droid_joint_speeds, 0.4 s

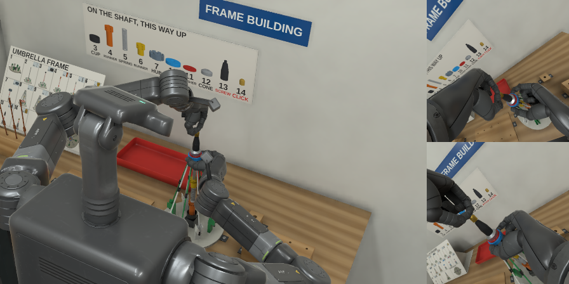R joints 54 24 -70 106 -8 -51 146, 546 73 280, 41 88 -26, 91 -42 0, 22, tips 15 21 124, 15 72 125, 6 46 63, -10 43 56, -22 42 51. L joints 89 27 -69 97 54 -94 62, 550 80 359, 1 0 -100, -100 0 -1, 0, tips 17 -40 105, 20 -50 106, 7 -44 68, -10 -41 60, -22 -40 55. Torso joints 281. Base. Camera -572 -457 1247, 74 32 -59, 44 -90 6

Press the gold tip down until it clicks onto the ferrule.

[0.00, 0.00, 0.00, 0.00, 0.00, 0.00, 0.00, 0.93, 0.000, 0.000, 0.000, 0.000, 0.000, 0.000, 0.000, 0.000, 0.000, 0.000, 0.000, 0.000, 0.000, 0.000, 0.000, -0.04, 0.01, -0.01, 0.01, -0.03, 0.02, 0.01, 1.00, 0.001, -0.006, -0.005, 0.002, 0.005, -0.006, 0.000, 0.000, -0.005, 0.001, -0.002, -0.006, -0.001, -0.003, -0.005, 0.000, 0.000, 0.000, 0.000]
